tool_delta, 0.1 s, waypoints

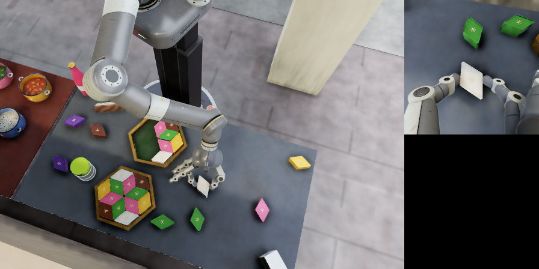R 24 1196 310, -10 80 -59, -98 1 18, 45, tips 0 -36 176, 30 124 157, 0 33 179, -30 124 158. Camera 2034, 1 92 40, 100 -2 0

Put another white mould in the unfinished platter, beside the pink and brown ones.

R501500498499501500485t500502500i500496503m500496499r500497502
